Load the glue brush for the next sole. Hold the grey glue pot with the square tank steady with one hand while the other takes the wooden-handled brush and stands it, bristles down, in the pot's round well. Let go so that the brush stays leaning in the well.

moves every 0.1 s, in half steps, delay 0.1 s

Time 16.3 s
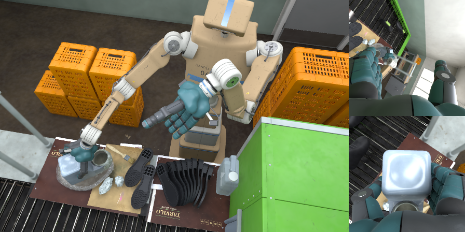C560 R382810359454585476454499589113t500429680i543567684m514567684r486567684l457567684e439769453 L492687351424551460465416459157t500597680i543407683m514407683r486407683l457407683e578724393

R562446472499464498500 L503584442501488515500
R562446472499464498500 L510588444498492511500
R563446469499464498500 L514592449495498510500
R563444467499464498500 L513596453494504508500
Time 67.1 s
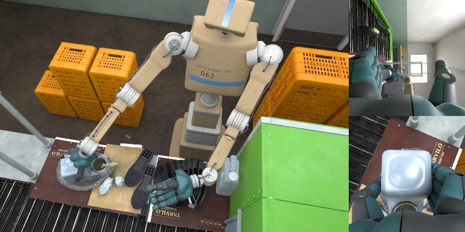C560 R369840365452587489476499597115t500427680i543568684m514568684r486568684l457568684e446770443 L482784317405500470499400501157t500596680i543407684m514407684r486407684l457407684e588776410

Rt500498500i500503500m500503500r500503500l500503500
Rt500493500i500508500m500508500r500508500l500508500
Rt500489500i500512500m500512500r500512500l500512500
Rt500488500
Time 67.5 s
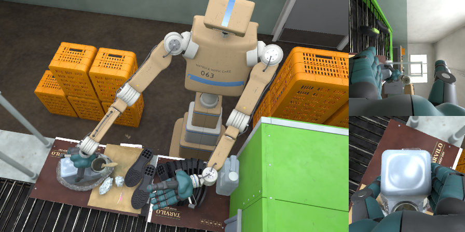C560 R370840365452587488476500597124t500423680i543573684m514573684r486573684l457573684e446770444 L482784317405500470499400501157t500596680i543407684m514407684r486407684l457407684e588776410

Rt500493500
Rt500498500
hold
hold
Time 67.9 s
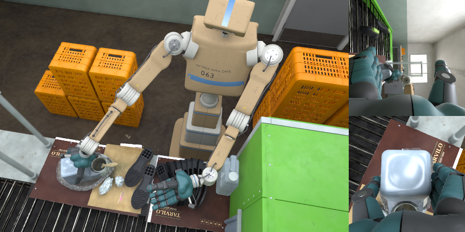C560 R370840365452587488476500597141t500414680i543581684m514581684r486581684l457581684e445770444 L482784317405500470499400501157t500596680i543407684m514407684r486407684l457407684e588776410

hold
hold
hold
hold
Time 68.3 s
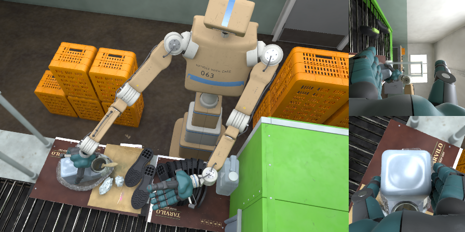C560 R370840365452587488476500597140t500415680i543581684m514581684r486581684l457581684e445770444 L482784317405500470499400501157t500596680i543407684m514407684r486407684l457407684e588776410

hold
R506488506
R509472507
R513452508
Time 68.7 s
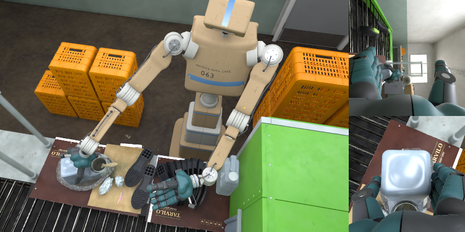C560 R370839365452587488476500597140t500415680i543581684m514581684r486581684l457581684e445770444 L482784317405500470499400501157t500596680i543407684m514407684r486407684l457407684e588776410

R518432509
R522420509
R525412510
R524412508
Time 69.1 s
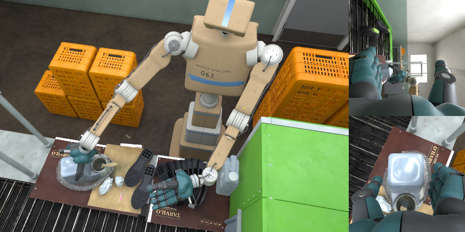C560 R374825366451586488476500597140t500415680i543581684m514581684r486581684l457581684e442771450 L482784317404500470499400501157t500596680i543407684m514407684r486407684l457407684e588776410

R520420508
R517434507
R515448507
R510464505
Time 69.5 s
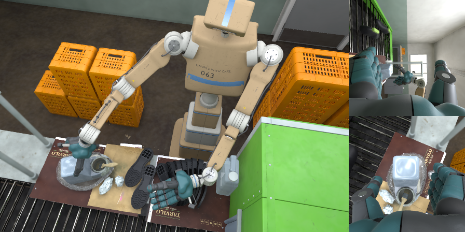C560 R377810367451586488476500597140t500415680i543581684m514581684r486581684l457581684e438769453 L482784317404500470499400501157t500596680i543407684m514407684r486407684l457407684e588776409

R506482504
hold
hold
R503494503
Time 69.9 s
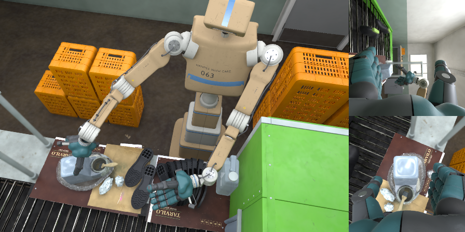C560 R378808367451587488476500597140t500415680i543581684m514581684r486581684l457581684e437767453 L482784317405500470499400501157t500596680i543407684m514407684r486407684l457407684e588776409

hold
hold
R503496503
hold
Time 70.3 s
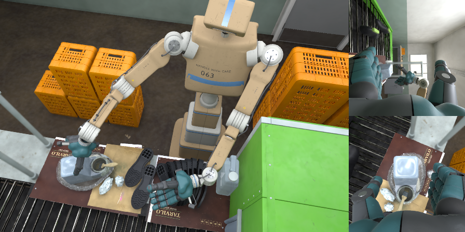C560 R378808367452587488476500597140t500415680i543581684m514581684r486581684l457581684e437767453 L482784317405500470499400501157t500596680i543407684m514407684r486407684l457407684e588776410

hold
R501496504
hold
hold
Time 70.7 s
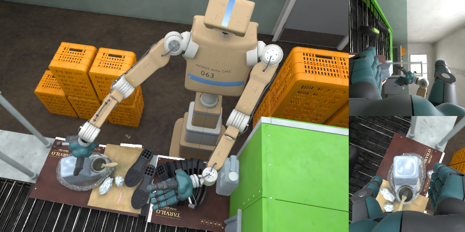C560 R378808367452587488476500597140t500415680i543581684m514581684r486581684l457581684e438767453 L482784317405500470499400501157t500596680i543407684m514407684r486407684l457407684e588776410

hold
hold
hold
hold
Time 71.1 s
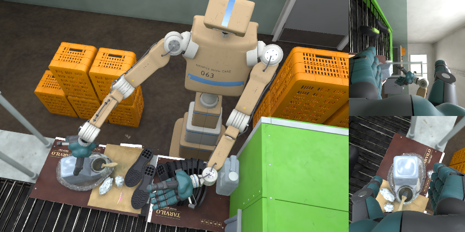C560 R378808367452587488476500597140t500415680i543581684m514581684r486581684l457581684e438767453 L482784317405500470499400501157t500596680i543407684m514407684r486407684l457407684e588776410

hold
hold
hold
hold
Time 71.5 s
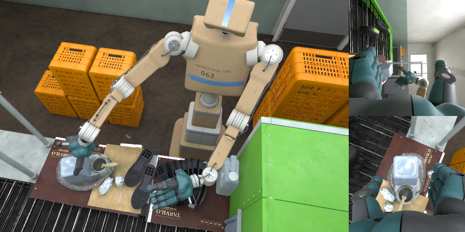C560 R378808367451587488476500597140t500415680i543581684m514581684r486581684l457581684e438767453 L482784317405500470499400501157t500596680i543407684m514407684r486407684l457407684e588776410

hold
L505494507
hold
hold
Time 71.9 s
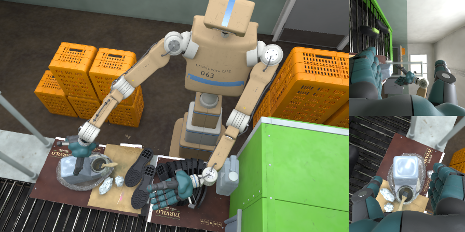C560 R378808367451587488476500597140t500415680i543581684m514581684r486581684l457581684e438767453 L482784317405500470499400501157t500596680i543407684m514407684r486407684l457407684e588776409

done
